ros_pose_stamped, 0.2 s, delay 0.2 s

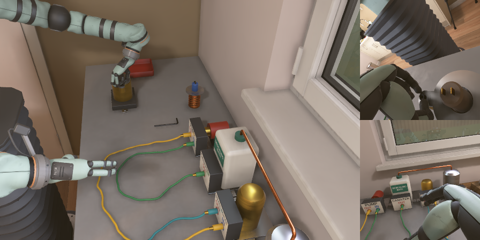R 382 -241 245, 36 70 -61, 89 -45 2, 81, tips 13 -10 103, 18 89 104, 3 90 105. L 461 283 110, 0 1 -100, 76 66 0, 7, tips 15 -26 90, 15 -54 91, 5 -37 63. Base. Camera 473 -740 751, 16 76 -63, 98 -20 1
right_pose: {position: {x: 0.3824, y: -0.2408, z: 0.2454}, orientation: {x: -0.762, y: -0.476, z: -0.378, w: 0.224}}
right_gripper: {position: 0.0806}
right_thumb: {thumb_x: 0.0126, thumb_y: -0.0103, thumb_z: 0.1033}
right_index: {index_x: 0.0178, index_y: 0.0890, index_z: 0.1043}
right_middle: {middle_x: 0.0034, middle_y: 0.0896, middle_z: 0.1053}
left_pose: {position: {x: 0.4608, y: 0.2834, z: 0.1104}, orientation: {x: -0.415, y: -0.910, z: -0.003, w: 0.001}}
left_gripper: {position: 0.0066}
left_thumb: {thumb_x: 0.0148, thumb_y: -0.0259, thumb_z: 0.0900}
left_index: {index_x: 0.0149, index_y: -0.0537, index_z: 0.0915}
left_middle: {middle_x: 0.0053, middle_y: -0.0366, middle_z: 0.0627}
base: {forward: 0.0000, left: 0.0000, turn_left: 0.000}

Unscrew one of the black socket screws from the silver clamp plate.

right_pose: {position: {x: 0.3822, y: -0.2407, z: 0.2454}, orientation: {x: -0.762, y: -0.476, z: -0.378, w: 0.223}}
left_pose: {position: {x: 0.4609, y: 0.2833, z: 0.1107}, orientation: {x: -0.415, y: -0.910, z: -0.003, w: 0.001}}
left_gripper: {position: 0.0000}
left_thumb: {thumb_x: 0.0148, thumb_y: -0.0309, thumb_z: 0.0900}
left_index: {index_x: 0.0159, index_y: -0.0478, index_z: 0.0916}
left_middle: {middle_x: 0.0057, middle_y: -0.0364, middle_z: 0.0622}
base: {forward: 0.0000, left: 0.0001, turn_left: 0.000}
